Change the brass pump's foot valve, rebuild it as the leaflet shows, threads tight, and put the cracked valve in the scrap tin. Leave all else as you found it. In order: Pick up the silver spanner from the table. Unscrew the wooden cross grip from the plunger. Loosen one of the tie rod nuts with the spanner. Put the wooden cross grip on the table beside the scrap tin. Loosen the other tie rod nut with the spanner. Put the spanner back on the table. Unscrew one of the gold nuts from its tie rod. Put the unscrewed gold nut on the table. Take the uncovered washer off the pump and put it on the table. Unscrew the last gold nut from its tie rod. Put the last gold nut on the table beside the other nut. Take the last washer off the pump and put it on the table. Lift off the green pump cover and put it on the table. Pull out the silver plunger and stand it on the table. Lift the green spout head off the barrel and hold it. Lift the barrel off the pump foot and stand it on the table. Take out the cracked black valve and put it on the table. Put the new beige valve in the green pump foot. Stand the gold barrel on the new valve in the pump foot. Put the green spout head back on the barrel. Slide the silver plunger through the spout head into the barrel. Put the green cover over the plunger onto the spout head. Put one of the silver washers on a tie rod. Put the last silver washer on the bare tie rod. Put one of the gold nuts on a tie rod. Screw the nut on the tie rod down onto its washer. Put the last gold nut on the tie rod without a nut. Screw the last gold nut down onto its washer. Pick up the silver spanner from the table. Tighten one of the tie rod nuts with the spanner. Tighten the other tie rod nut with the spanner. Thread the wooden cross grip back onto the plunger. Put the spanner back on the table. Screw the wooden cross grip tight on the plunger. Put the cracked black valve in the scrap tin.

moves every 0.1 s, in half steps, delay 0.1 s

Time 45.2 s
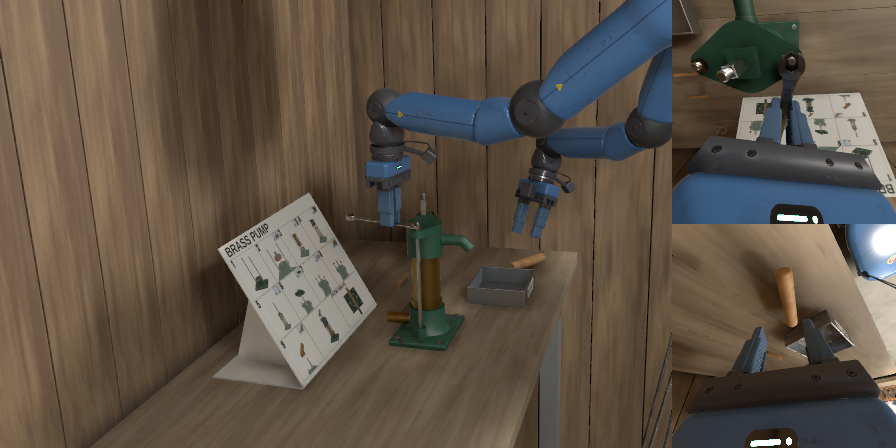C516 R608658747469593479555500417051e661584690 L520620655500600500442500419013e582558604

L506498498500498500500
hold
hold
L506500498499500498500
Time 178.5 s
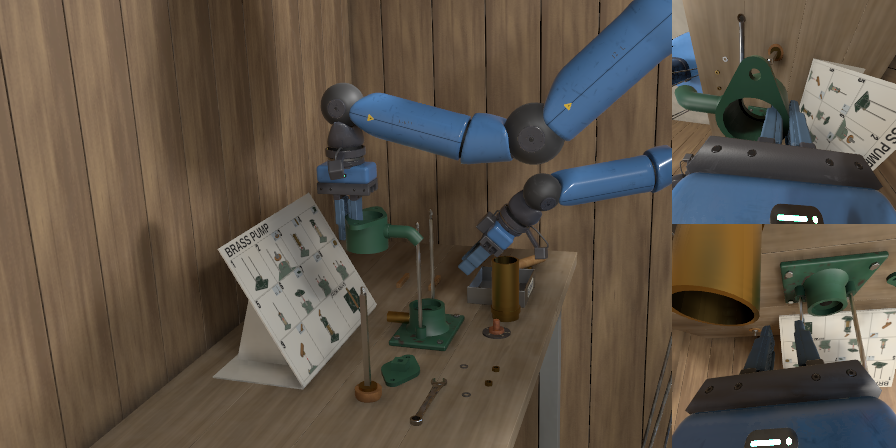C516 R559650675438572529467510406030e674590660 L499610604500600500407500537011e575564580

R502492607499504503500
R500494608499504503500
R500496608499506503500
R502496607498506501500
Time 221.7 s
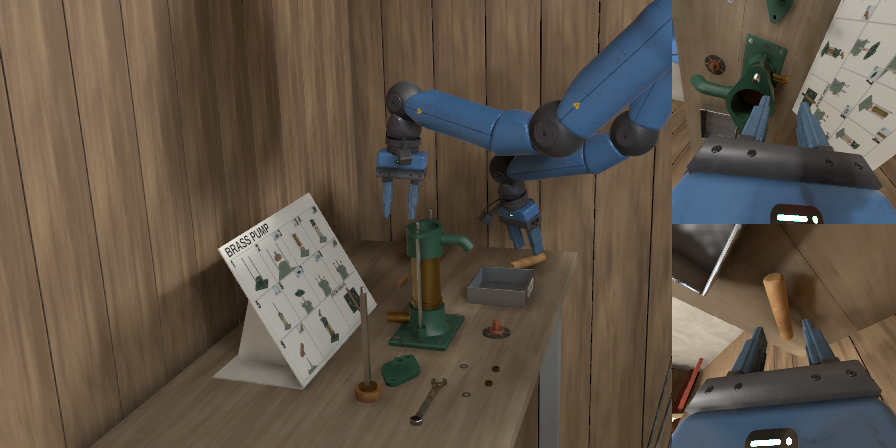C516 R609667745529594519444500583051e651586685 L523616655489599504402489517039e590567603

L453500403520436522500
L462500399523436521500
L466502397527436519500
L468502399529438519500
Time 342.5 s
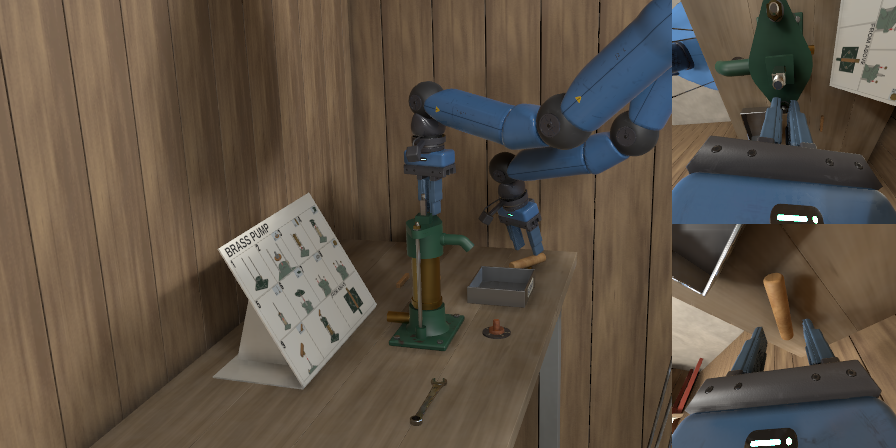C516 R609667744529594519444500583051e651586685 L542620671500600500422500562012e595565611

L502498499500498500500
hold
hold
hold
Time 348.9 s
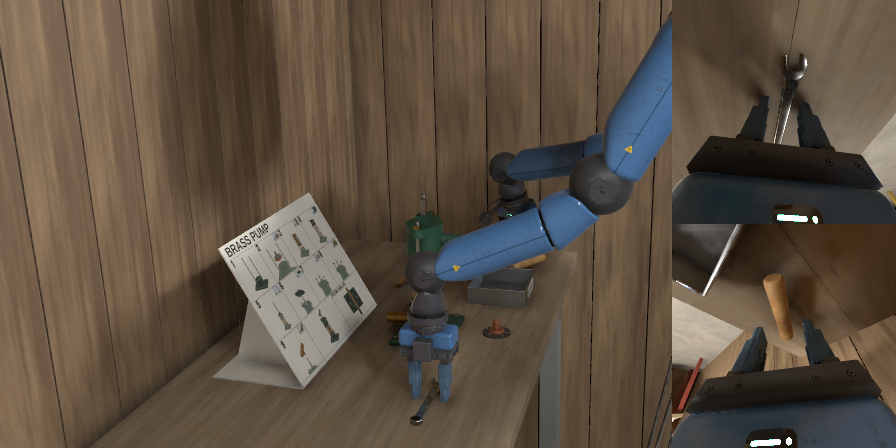C516 R609667744529594519444500583051e651586685 L531681588500600500593500463042e599584571

L500504500500502500460
L500504500500502500460
L500504500500500500460
hold
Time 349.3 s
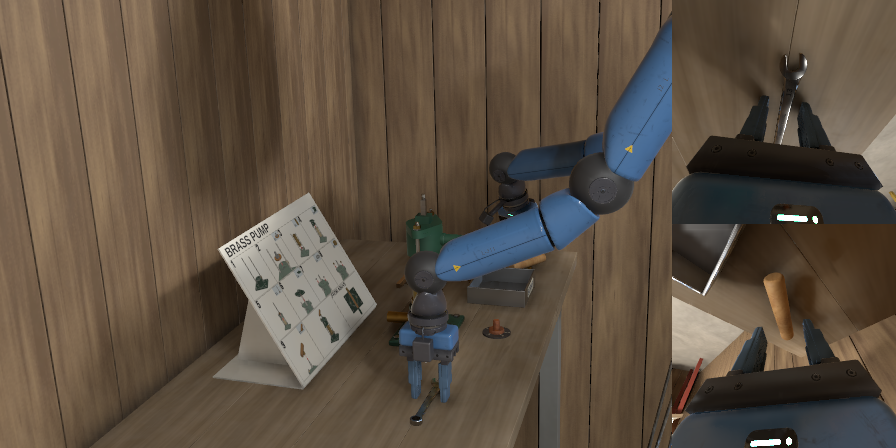C516 R609667744529594519444500583051e651586685 L531681588500600500592500462042e599584571

hold
L502504499500500500469
hold
hold
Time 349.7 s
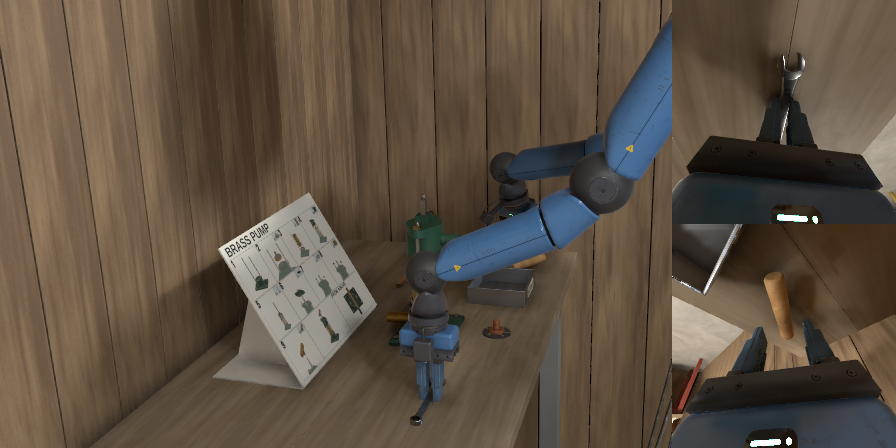C516 R610667744529594519444500583051e651586685 L531681588500600500593500462014e599584571

hold
hold
hold
hold
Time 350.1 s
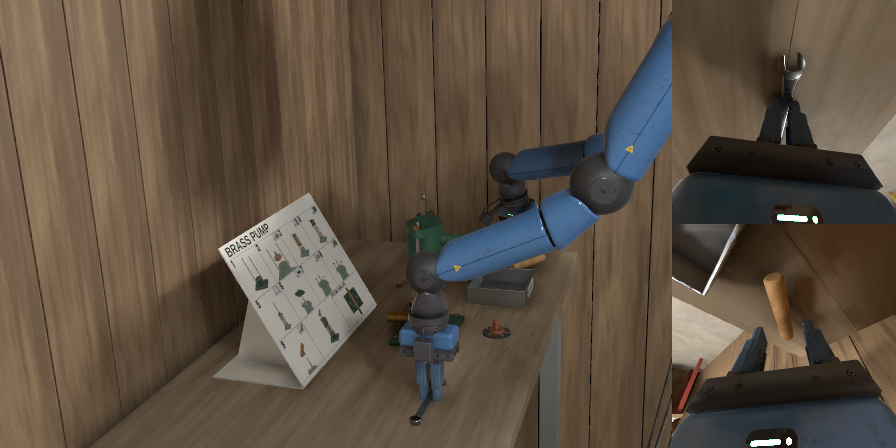C516 R610667744529594519444500583051e651586685 L531681588500600500593500462013e599584571

L500492500
L500478500
L501468502500504500500
L507466508500510500500
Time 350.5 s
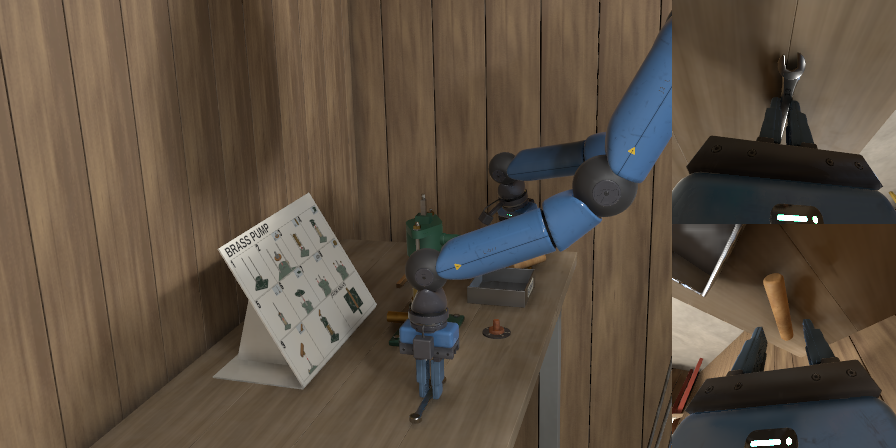C516 R609667744529594519444500583051e651586685 L531679588500600500592500462013e601585571

L519462520500526500500
L535458533500544500500
L548454550499562498500
L557454563499578498500
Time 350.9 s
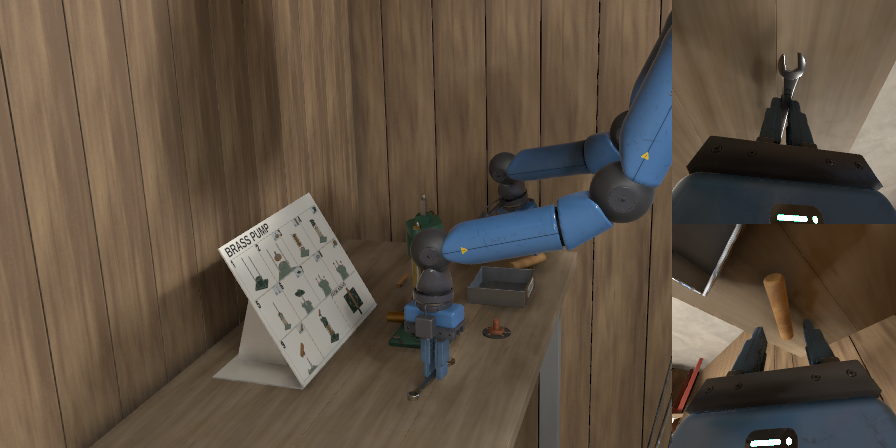C516 R609667744529594519444500583051e651586685 L535671592500600500583500445013e608588571

L562454570499588498500
L563454572499590498500
L562454574500590496500
L560456575500592496500
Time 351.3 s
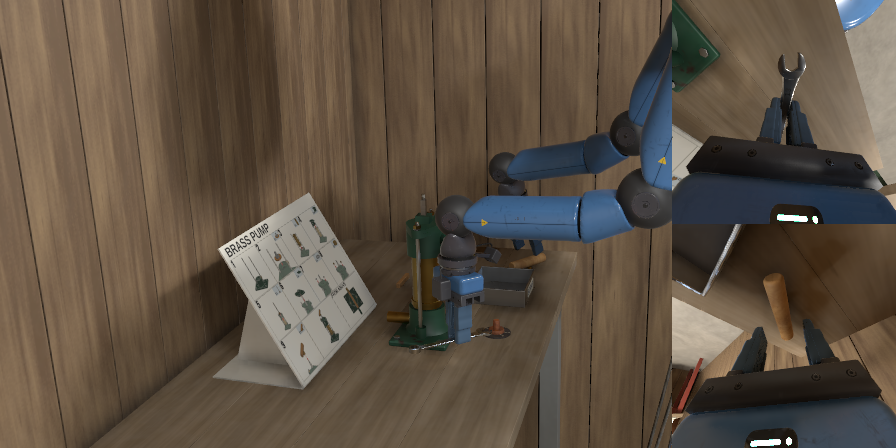C516 R609667744529594519444500583051e651586685 L548661607500600499534499406013e619591572

L557456578500592496500
L555456579500592496500
L552456583500592496500
L549456584500592494500
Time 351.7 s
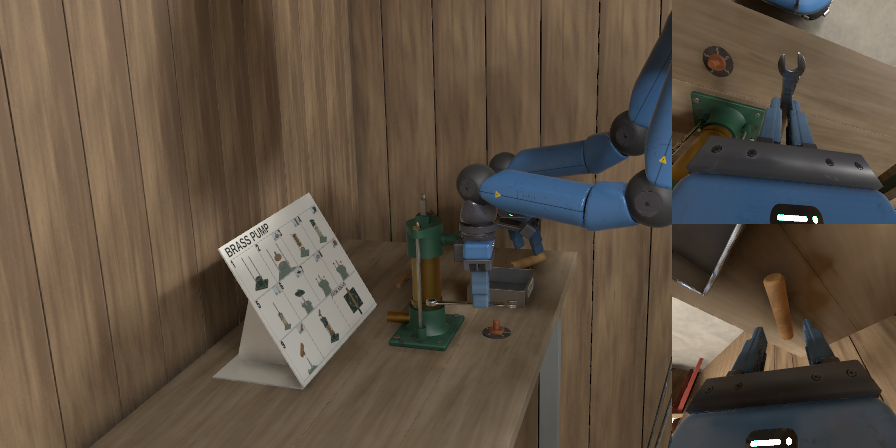C516 R609667744529594519444500583051e651586685 L561651624502600498466499406013e622591575

L543454586500590494500
L537452587500586494500
L522446588502580495500
L510442589503574497500
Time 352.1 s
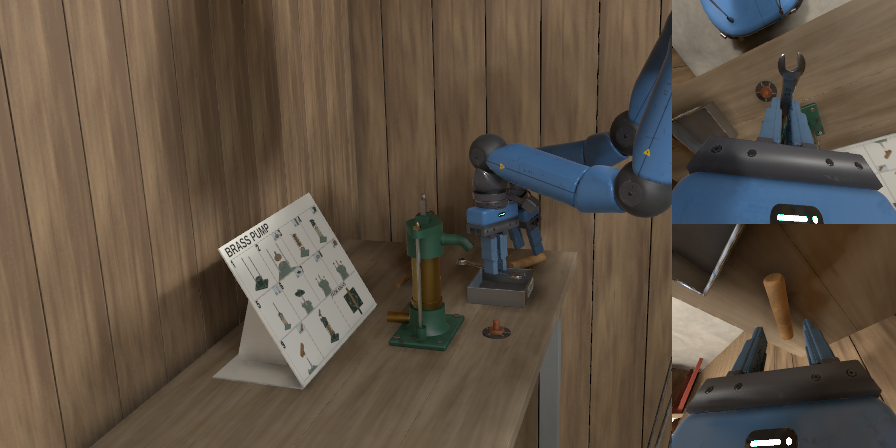C516 R609667744529594519444500583051e651586685 L570641642504600495414501448013e620589584

L501442588504570499500
L492442587504568500500
L484444588504572500500
L477448589504580500500
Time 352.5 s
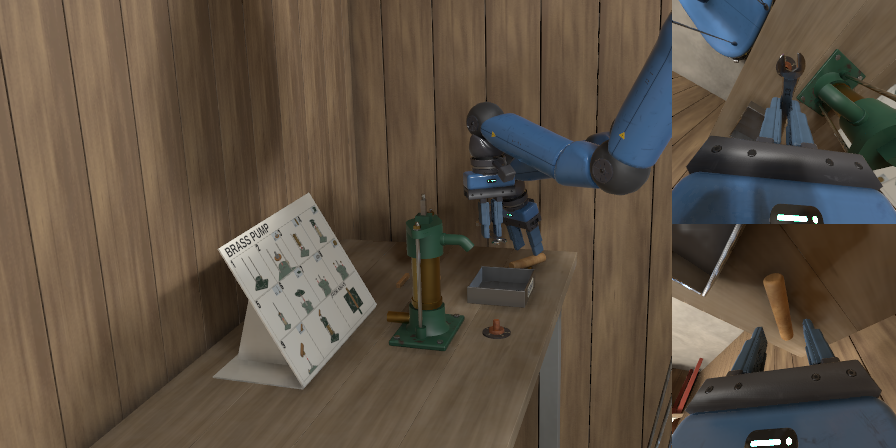C516 R609667744529594519444500583051e651586685 L571629662503600496400503500013e614582599

L469458584504582500500
L464466577504580500500
L464476562504570500500
L468486543504556500500
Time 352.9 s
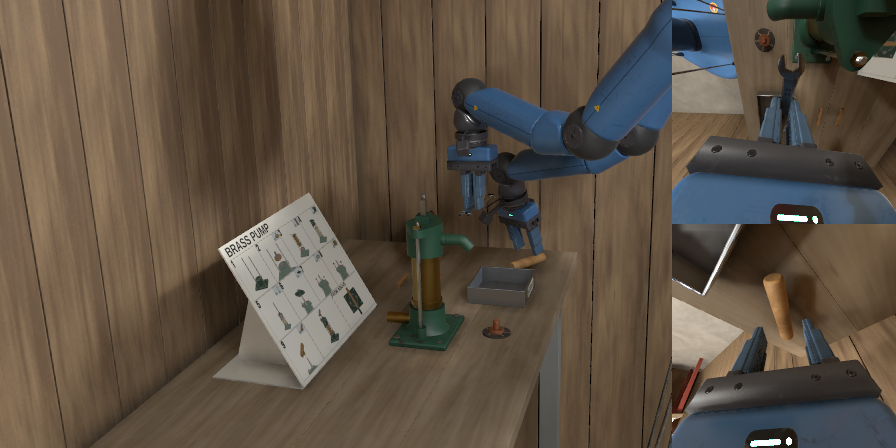C516 R609667744529594519444500583051e651586685 L564619680501600497418503558013e606569614

L471498520504538500500
L477504501504520500500
L482508488503508501500
L487510484
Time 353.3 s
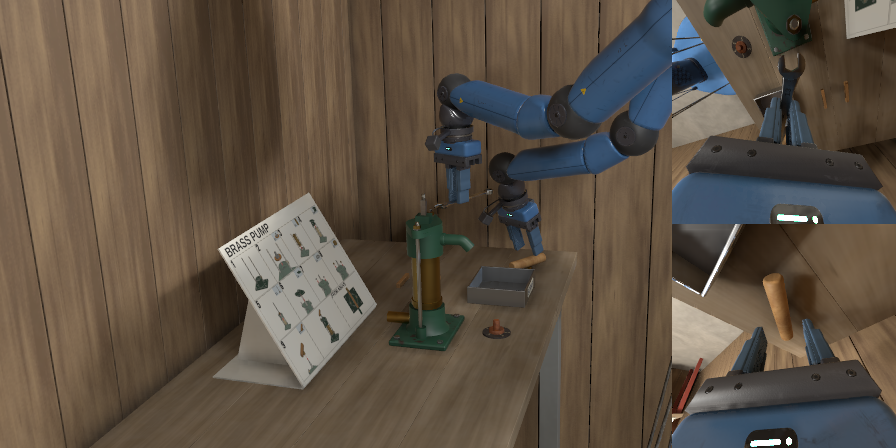C516 R609667745529594519444500583051e651586685 L558618686501600500440501580013e602563619

hold
hold
L500498500
hold
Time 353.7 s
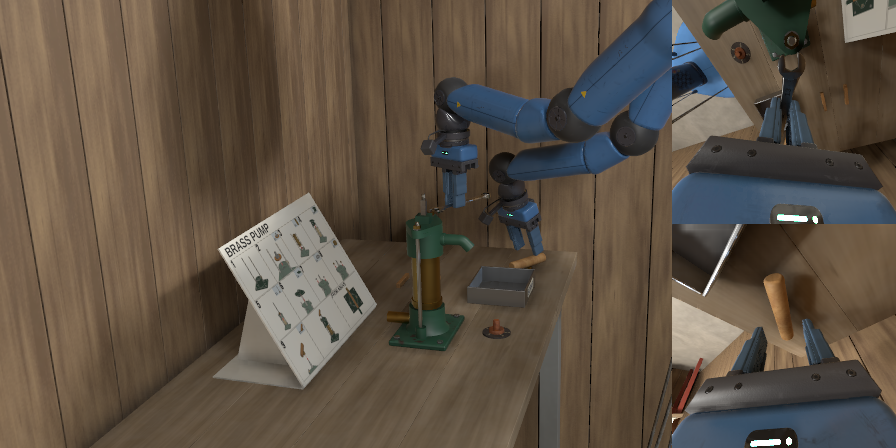C516 R609667744529594519444500583051e651586685 L556620684500600500441500580013e601564618

hold
hold
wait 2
L499500498500502500500
L497500497
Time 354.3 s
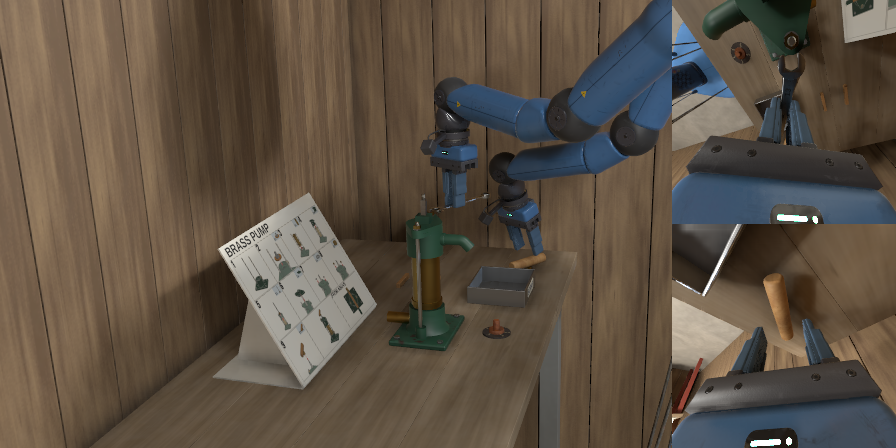C516 R609667744529594519444500583051e651586685 L556620684500600500441500580013e601564618

L496500495
L498500494500498500500
L498500494500494500500
L498498494500498500500
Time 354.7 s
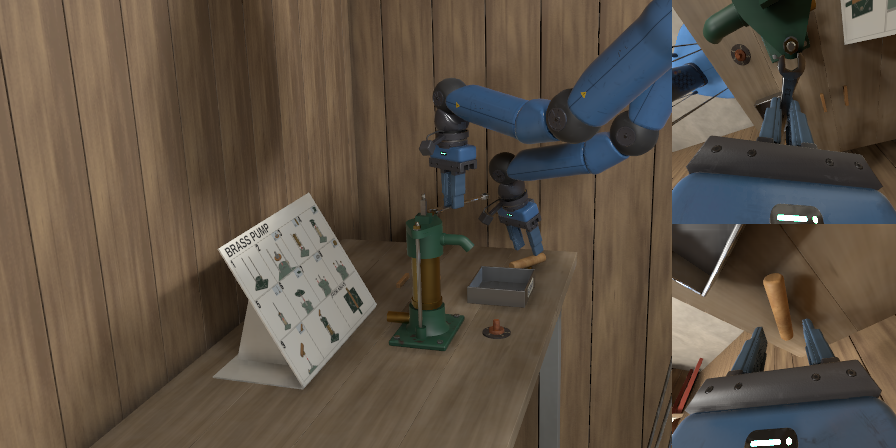C516 R609667744529594519444500583051e651586685 L555620683500600500440500580013e601564617

L495498493500510500500
L496500491498514501500
L498500490
L497500488
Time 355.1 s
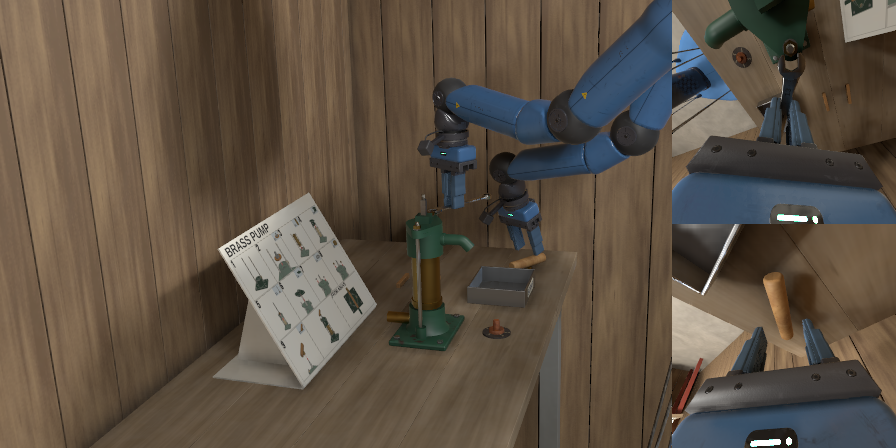C516 R610667745529594519444500583051e651586685 L556620682500600500445500583013e601565617

L494500491500496500500
L493500499500490500500
L493498505500488500500
L493496505500490500500
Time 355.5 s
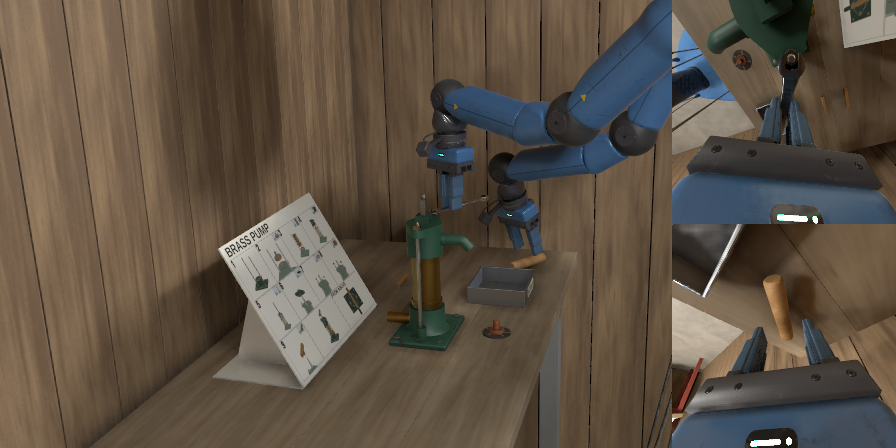C516 R609667744529594519444500583051e651586685 L554620681500600500441500581013e601565616

L496496500500498500500
L498496494501506502500
L500498489501508502500
L499500492
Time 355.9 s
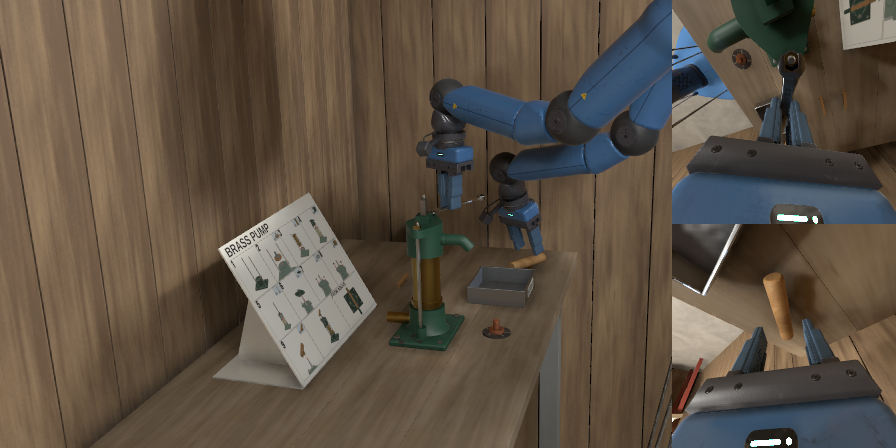C516 R610667745529594519444500583051e651586685 L554620680500600500441500581013e600565616

L496500495499500498500
hold
hold
hold
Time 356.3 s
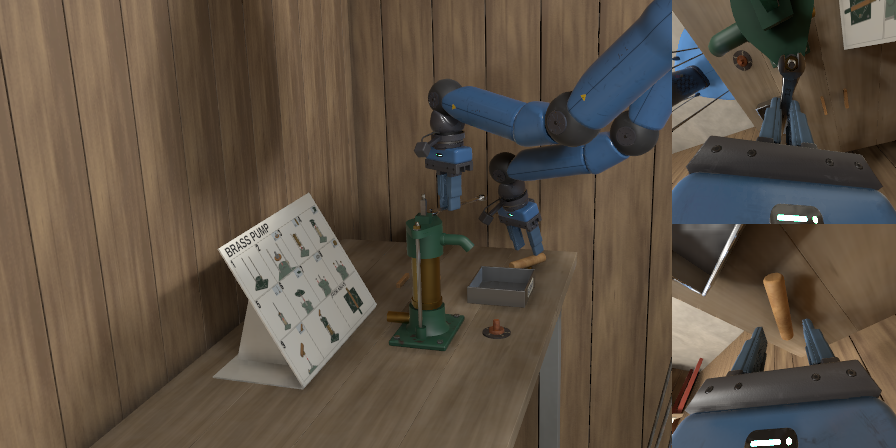C516 R610667745529594519444500583051e651586685 L553620680501600500442500581013e600565615

hold
hold
L502498495500506500500
L504498490500510500500
L506500489498512501500
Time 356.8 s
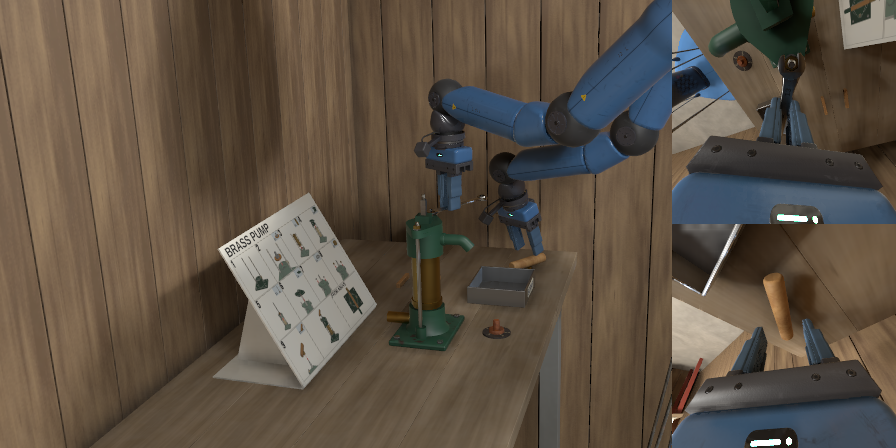C516 R609667745529594519444500583051e651586685 L553620680501600500443500582013e600566615

L507500486498512501500
L509500484498514501500
L508500482499512498500
L510500481499510498500
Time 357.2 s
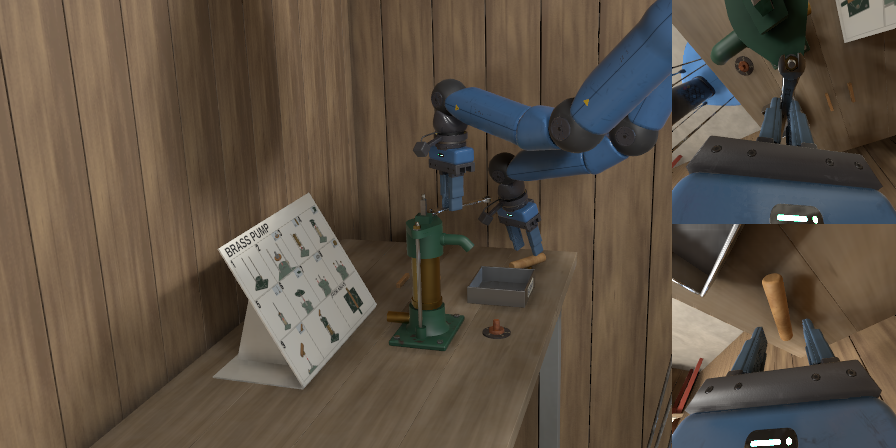C516 R609668745529594519444501583051e651586685 L554620678500600500452500588013e602568613

L509500479497512499500
L510500477497512499500
L509500475497512499500
L509500473496514500500
